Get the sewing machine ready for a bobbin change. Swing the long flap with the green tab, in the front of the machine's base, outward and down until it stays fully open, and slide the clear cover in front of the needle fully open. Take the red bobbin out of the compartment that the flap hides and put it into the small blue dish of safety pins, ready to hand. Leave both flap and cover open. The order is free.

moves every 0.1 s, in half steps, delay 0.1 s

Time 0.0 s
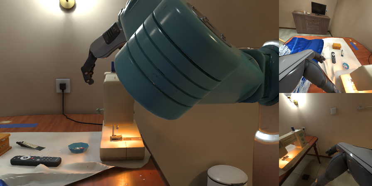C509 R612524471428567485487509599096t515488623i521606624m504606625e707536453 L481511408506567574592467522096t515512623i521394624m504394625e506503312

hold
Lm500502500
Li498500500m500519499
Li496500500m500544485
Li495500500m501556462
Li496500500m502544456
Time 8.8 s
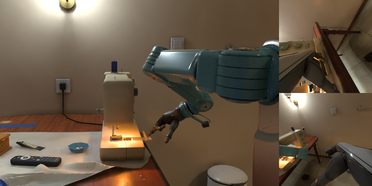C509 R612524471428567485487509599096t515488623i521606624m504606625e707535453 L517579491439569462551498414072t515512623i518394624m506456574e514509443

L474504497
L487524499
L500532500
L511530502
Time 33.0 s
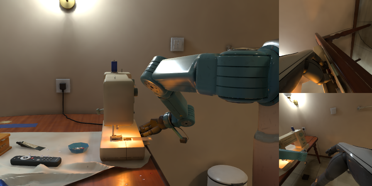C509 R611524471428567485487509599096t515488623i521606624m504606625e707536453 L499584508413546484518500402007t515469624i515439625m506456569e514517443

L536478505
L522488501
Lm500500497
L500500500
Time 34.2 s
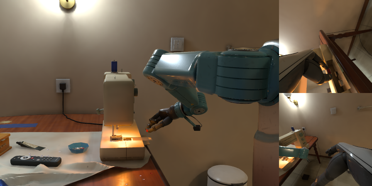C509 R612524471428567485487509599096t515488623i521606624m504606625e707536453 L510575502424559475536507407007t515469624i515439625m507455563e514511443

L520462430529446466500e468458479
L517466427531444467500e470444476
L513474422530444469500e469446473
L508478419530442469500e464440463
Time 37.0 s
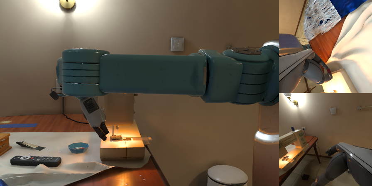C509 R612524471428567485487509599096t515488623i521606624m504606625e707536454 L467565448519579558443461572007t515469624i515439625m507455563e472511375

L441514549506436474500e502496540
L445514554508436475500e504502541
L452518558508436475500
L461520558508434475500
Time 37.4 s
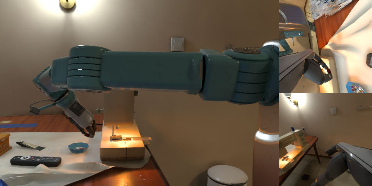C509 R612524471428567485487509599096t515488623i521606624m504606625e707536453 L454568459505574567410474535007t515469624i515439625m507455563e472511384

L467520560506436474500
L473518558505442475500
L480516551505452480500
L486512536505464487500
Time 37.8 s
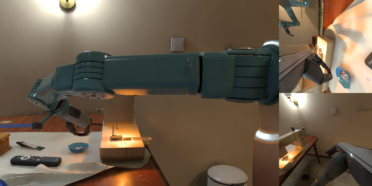C509 R612524471428567485487509599096t515488623i521606624m504606625e707536453 L446572472488572568401492490007t515469624i515439625m507455563e474514391

L492506521504478493500
L498502511502490497500
hold
hold
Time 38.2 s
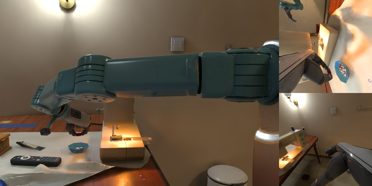C509 R612524471428567485487509599096t515488623i521606624m504606625e707535453 L443573477480572567404499472007t515469624i515439625m507455563e474516392

L500500500500500500500
hold
hold
L499518502
L497534505
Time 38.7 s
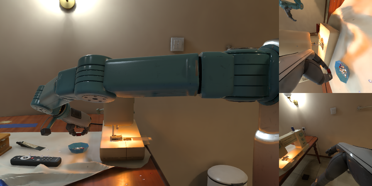C509 R612524471428567485487509599096t515488623i521606624m504606625e707536453 L443574477480572567404500472007t515469624i515439625m507455563e474516392

L498542508
L497540505
L498532503
L498524503
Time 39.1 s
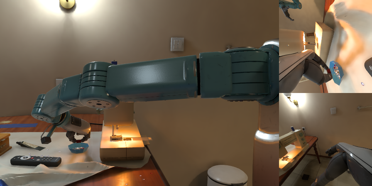C509 R612524471428567485487509599096t515488623i521606624m504606625e707536453 L443581478480572567404500472007t515469624i515439625m507455563e476521397

L499520502
L499516502
L500510500
hold
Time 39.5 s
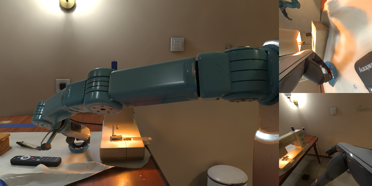C509 R612524471428567485487509599096t515488623i521606624m504606625e707535453 L443586479480572567404500472007t515469624i515439625m507455563e478524400

hold
Lt501492498i501507498
Lt500497499i500502499
Lt500501500i500499500
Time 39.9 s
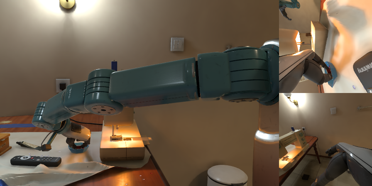C509 R612524471428567485487509599096t515488623i521606624m504606625e707536453 L443586479480572567404500472007t515469624i515439625m507455563e478524400

Lt500502500i500499500
Lt500502500i500498500
Lt500502500i500498500
Lt500502500
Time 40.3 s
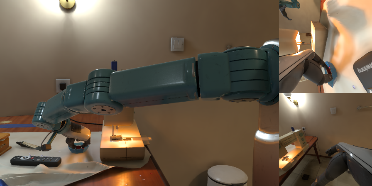C509 R612524471428567485487509599096t515488623i521606624m504606625e707536453 L443586479480572567404500472010t515471624i515437625m507455563e478524400

Lt500501500i500498500m500500502
L500498500i500498500m500503504
L500484500m500500505
L499468497m500502506
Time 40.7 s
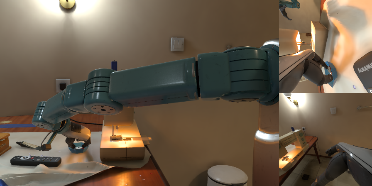C509 R612524471428567485487509599096t515488623i521606624m504606625e707536453 L443586479480572567404500472012t515472624i515434625m507457565e478524400

L501456491m500500507
L500452484
L499442474m500499504
L500436465
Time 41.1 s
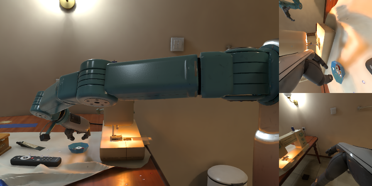C509 R612524471428567485487509599096t515488623i521606624m504606625e707536453 L443576476480572567404499472012t515473624i515434625m507457572e475518394

L500434461
L500440465
L500454472
L499468481
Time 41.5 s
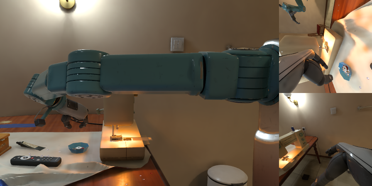C509 R612524471428567485487509599096t515488623i521606624m504606625e707536453 L442563469480572567404499472013t515473624i515434625m507456574e472513381

L499482490
hold
hold
hold
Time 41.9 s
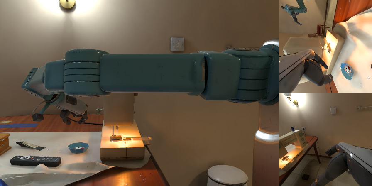C509 R612524471428567485487509599096t515488623i521606624m504606625e707536453 L442560467480572567404499472013t515473624i515434625m507456574e472512378

hold
hold
hold
hold
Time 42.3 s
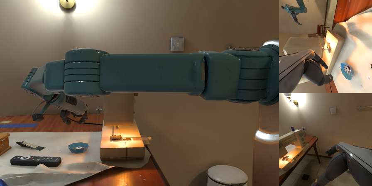C509 R612524471428567485487509599096t515488623i521606624m504606625e707536453 L442560467480572567404499472013t515473624i515434625m507456574e472512378

hold
hold
hold
hold
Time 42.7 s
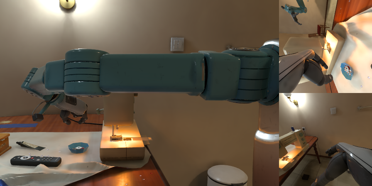C509 R612524471428567485487509599096t515488623i521606624m504606625e707536453 L442560467480572567404499472013t515473624i515434625m507456574e472512378

done
